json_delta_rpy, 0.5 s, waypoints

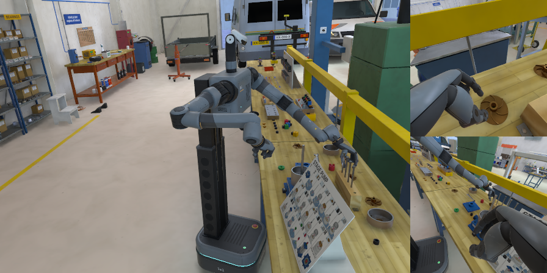R 332 -381 283, -32 27 -91, 64 77 0, 24, tips 17 26 124, 25 67 125, 6 67 125, -13 40 66. L 720 83 58, 7 -43 -90, -95 -30 7, 17, tips 17 -23 124, 26 -70 125, 6 -44 75, -13 -40 67. Base. Camera 701 -1641 933, -43 82 -38, 90 43 -7

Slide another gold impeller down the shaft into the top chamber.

{"right": {"position": {"x": -0.2, "y": -0.4, "z": 0.0}, "thumb": {"thumb_x": 0.1, "thumb_y": -0.1, "thumb_z": 0.0}, "index": {"index_x": -0.3, "index_y": 0.8, "index_z": -0.1}, "middle": {"middle_x": 0.0, "middle_y": 0.6, "middle_z": 0.0}, "ring": {"ring_x": 0.0, "ring_y": 0.0, "ring_z": 0.1}}, "left": {"position": {"x": 5.4, "y": -26.0, "z": -26.9}, "rotation": {"roll": 0.4, "pitch": 0.1, "yaw": 0.0}, "grip": 0.17, "thumb": {"thumb_x": 0.1, "thumb_y": -2.1, "thumb_z": 0.0}, "index": {"index_x": -0.1, "index_y": 1.5, "index_z": 0.0}, "middle": {"middle_x": 0.0, "middle_y": 0.0, "middle_z": 0.7}, "ring": {"ring_x": 0.0, "ring_y": 0.0, "ring_z": 0.9}}}
